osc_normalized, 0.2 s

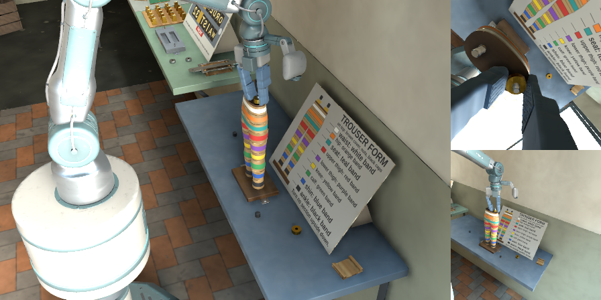R 517 -97 325, 6 -10 -99, 45 -88 12, 25. Base. Camera -8 -1138 1041, 29 74 -60, 92 -39 -4

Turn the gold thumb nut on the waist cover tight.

[-0.016, -0.011, 0.000, -0.009, 0.009, -0.374, 0.66, 0.000, 0.000, 0.000]
